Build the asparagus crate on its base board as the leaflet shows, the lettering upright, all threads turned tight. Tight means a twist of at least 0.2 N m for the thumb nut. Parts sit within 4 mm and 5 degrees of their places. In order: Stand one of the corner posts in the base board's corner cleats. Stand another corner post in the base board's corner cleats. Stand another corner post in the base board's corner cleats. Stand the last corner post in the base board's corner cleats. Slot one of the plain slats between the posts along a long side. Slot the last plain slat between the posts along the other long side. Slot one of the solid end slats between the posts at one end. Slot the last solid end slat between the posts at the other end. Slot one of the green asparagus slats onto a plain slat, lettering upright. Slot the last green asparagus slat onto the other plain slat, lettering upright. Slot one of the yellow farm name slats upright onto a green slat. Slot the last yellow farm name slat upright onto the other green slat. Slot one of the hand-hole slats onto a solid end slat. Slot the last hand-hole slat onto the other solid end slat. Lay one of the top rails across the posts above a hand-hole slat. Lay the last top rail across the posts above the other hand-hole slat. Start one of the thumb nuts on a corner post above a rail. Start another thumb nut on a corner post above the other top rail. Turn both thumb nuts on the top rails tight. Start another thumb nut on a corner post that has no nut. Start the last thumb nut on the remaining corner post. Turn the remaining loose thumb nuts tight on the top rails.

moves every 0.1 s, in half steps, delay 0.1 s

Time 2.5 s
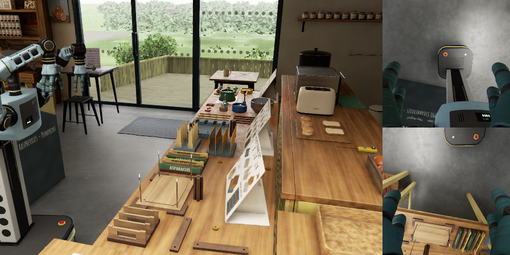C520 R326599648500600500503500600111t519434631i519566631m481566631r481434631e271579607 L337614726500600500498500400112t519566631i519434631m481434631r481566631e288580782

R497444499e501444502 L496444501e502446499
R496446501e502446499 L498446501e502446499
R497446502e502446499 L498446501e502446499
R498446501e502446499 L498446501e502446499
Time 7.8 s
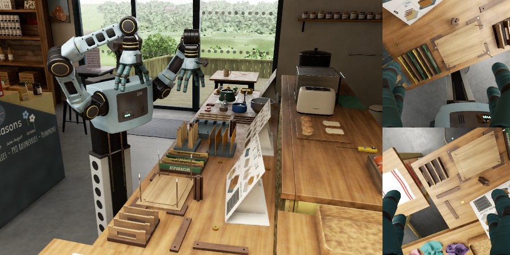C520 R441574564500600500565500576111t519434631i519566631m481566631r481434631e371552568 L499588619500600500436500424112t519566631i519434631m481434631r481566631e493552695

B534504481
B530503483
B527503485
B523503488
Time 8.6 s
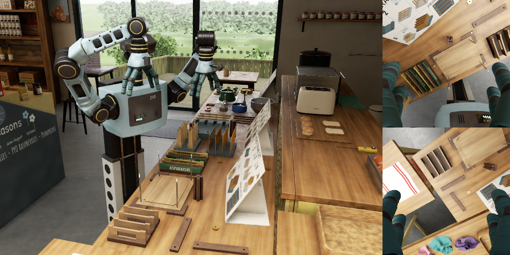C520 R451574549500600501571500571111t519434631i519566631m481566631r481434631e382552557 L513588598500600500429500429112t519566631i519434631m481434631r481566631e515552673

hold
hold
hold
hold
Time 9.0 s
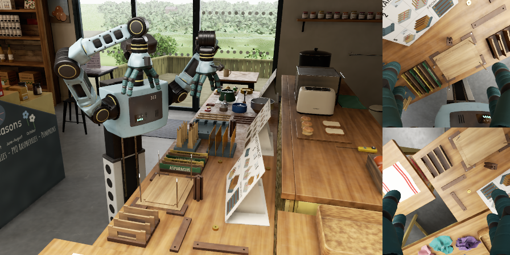C520 R451573549500600500571500570111t519434631i519566631m481566631r481434631e383552557 L513588598500600500429500430112t519566631i519434631m481434631r481566631e517552672

hold
L511512512t500493500i500507500m500507500r500493500
L520524530500498500500t500488500i500512500m500512500r500488500
L534544554500496500500t500488500i500512500m500512500r500488500e545532552
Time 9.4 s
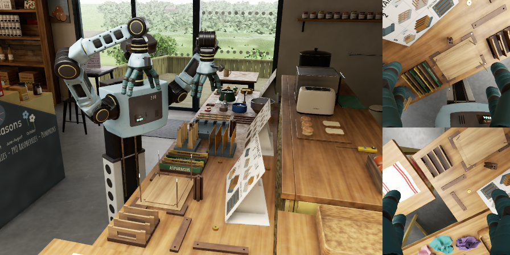C520 R451574548500600501571500570111t519434631i519566631m481566631r481434631e383552557 L514589598500600500429500430109t519562631i519437631m481437631r481563631e517553672

L549560573500494500500t500489500i500511500m500511500r500489500e554546570
L561576587500492500500t500489500i500511500m500511500r500489500e563566583
L570582593500492500500t500489500i500511500m500511500r500489500e562578588
L571586594500492500500t500489500i500511500m500511500r500489500e552584591
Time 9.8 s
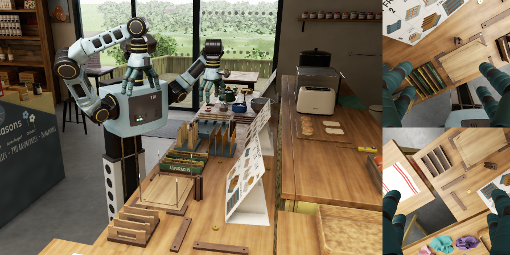C520 R451573548500600500571500570111t519434631i519566631m481566631r481434631e383552557 L522599609500600500432500427080t519547631i519451631m481451631r481549631e525559682

L569586595500492500500t500489500i500511500m500511500r500489500
L568586597502492499500t500489500i500511500m500511500r500489500e535598587
L568586597502492499500t500488500i500511500m500511500r500489500
L569586595502492499500t500493500i500512500m500512500r500488500
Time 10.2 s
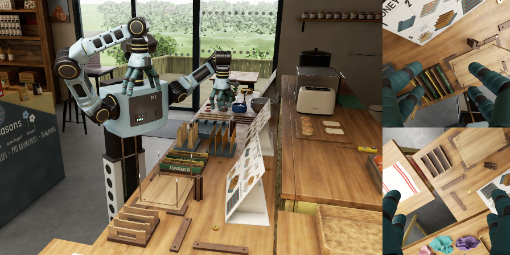C520 R451573548500600501571500570111t519434631i519566631m481566631r481434631e383552557 L534613625500600499435499424055t519534631i519463632m481463632r481537631e533574698

L569588595502492499500t500495500i500505500m500505500r500495500
L569588595502492499500t500497500i500506500m500506500r500494500
L569588595502492499500t500495499i500505499m500505499r500495499
L569586595502492499500t500490498i500514497m500514497r500486497
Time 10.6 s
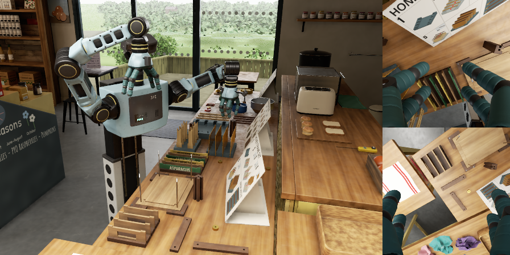C520 R451573549500600500571500570111t519434631i519566631m481566631r481434631e383552557 L546628640500600499438499421040t519527631i519471632m481471632r481529632e534592712

L569586595503492498500t500499500i500502500m500502500r500498500
L569586595503492498500
L571588597503492498500t500505501i500495501m500495501r500505501e460570544
L571586597503492498500e456556542
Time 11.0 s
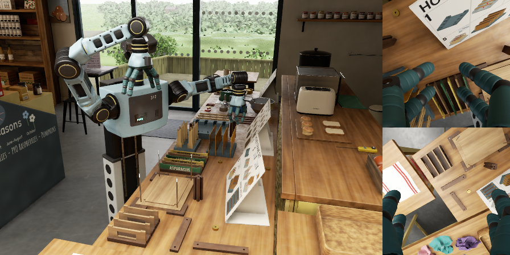C520 R451573549500600500571500570111t519434631i519566631m481566631r481434631e383552557 L558642655499600499442499419032t519524631i519476631m481476631r481524631e530609721

L569586598503492498500e459538535
L570586600503492498500e462526530
L572586599502492499500
L572586599502492499500
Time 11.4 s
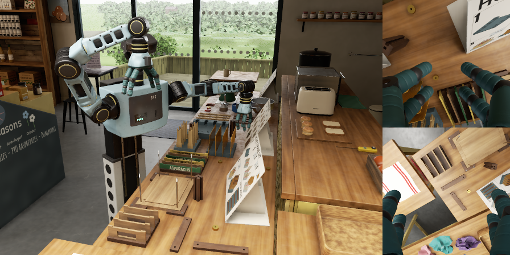C520 R451573549500600500571500570111t519434631i519566631m481566631r481434631e383552557 L570657670499600499446499416036t519526631i519474631m481474631r481526631e523617728

L571586597501492497500
L571586597502492496500
L571584597502492496500e502502499
L568582594502492496500
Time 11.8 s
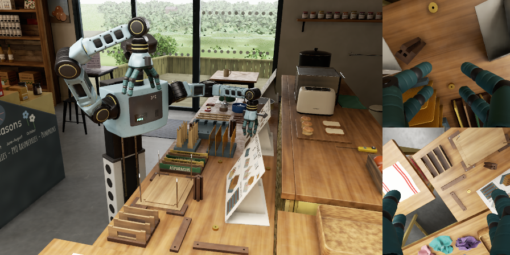C520 R451573549500600500571500570111t519434631i519566631m481566631r481434631e383552557 L581671686499600499449499414036t519526631i519474631m481474631r481526631e519618730

L565576589501492497500
L552562573e520480487
L540546555502496496500e520476487
L524524532
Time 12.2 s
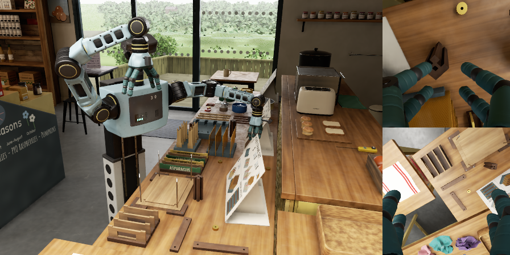C520 R452573549500600500571500570111t519434631i519566631m481566631r481434631e383552557 L592683699498600499453498412036t519526631i519474631m481474631r481526631e522617729

hold
L503500505
hold
hold
hold
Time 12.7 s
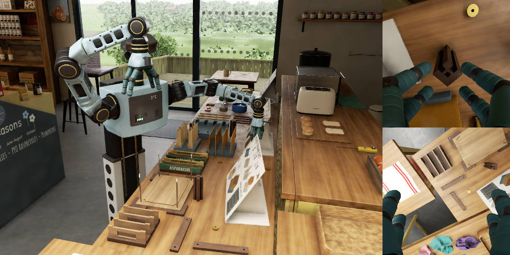C520 R451573549500600500571500570111t519434631i519566631m481566631r481434631e383552557 L594686702500600500453500412036t519526631i519474631m481474631r481526631e523615728

hold
hold
L494496499
hold
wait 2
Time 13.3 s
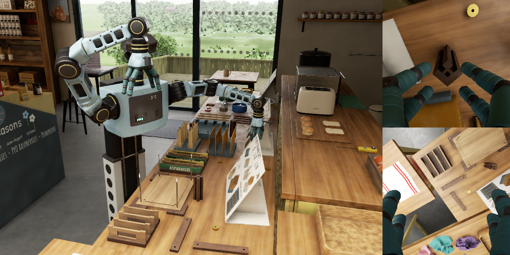C520 R451573549500600500571500570111t519434631i519566631m481566631r481434631e383552557 L594685702500600500453500411036t519526631i519474631m481474631r481526631e523615728

L497498499
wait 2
L493510500
L490524500500498500500
L490536500
L493542500
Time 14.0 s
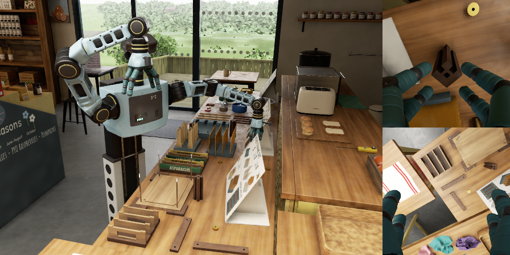C520 R451573549500600500571500570111t519434631i519566631m481566631r481434631e383552557 L593688702500600500454500411036t519526631i519474631m481474631r481526631e523615728

L496540501
L497536502
L496524501
hold
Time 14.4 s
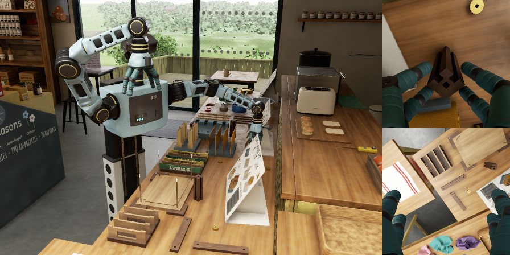C520 R452573549500600500571500570111t519434631i519566631m481566631r481434631e383552557 L593695702500600500454500411036t519526631i519474631m481474631r481526631e524614727

hold
Lt500495500i500505500m500505500r500495500
hold
Lt500495500i500505500m500505500r500495500
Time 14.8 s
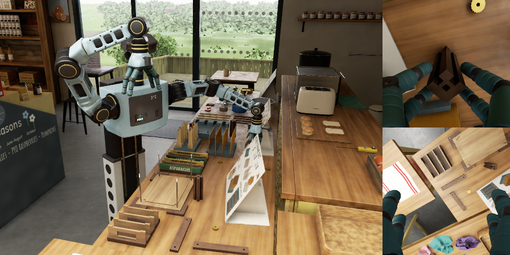C520 R451573549500600500571500570111t519434631i519566631m481566631r481434631e383552557 L592696702500600500454500411032t519524631i519476631m481476631r481524631e525614726

Lt500495500i500505500m500505500r500495500
Lt500495500i500505500m500505500r500495500
Lt500495500i500505500m500505500r500495500
Lt500495500i500505500m500505500r500495500
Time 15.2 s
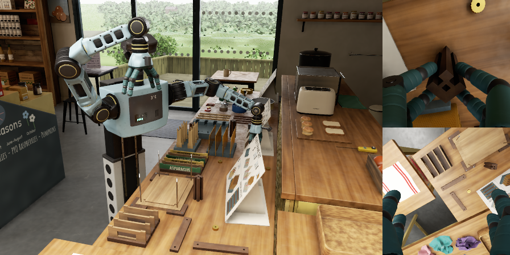C520 R451573549500600500571500570111t519434631i519566631m481566631r481434631e383552557 L593696702500600500454500411020t519518631i519482631m481482631r481518631e525614726

Lt500495500i500505500m500505500r500495500
Lt500495500i500505500m500505500r500495500
Lt500500499i500500499m500505500r500495500
Lt500498499i500503499m500502499r500498499
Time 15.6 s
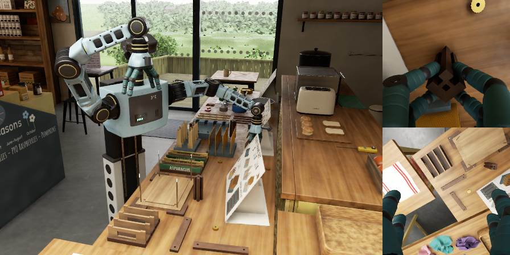C520 R451573549500600500571500570111t519434631i519566631m481566631r481434631e383552557 L592696702500600500454500411014t519514632i519485632m481486632r481514631e525614726

Lt500493497i500511496m500509496r500492496
Lt500488496i500517494m500514494r500487494
Lt500489496
Lm500511495
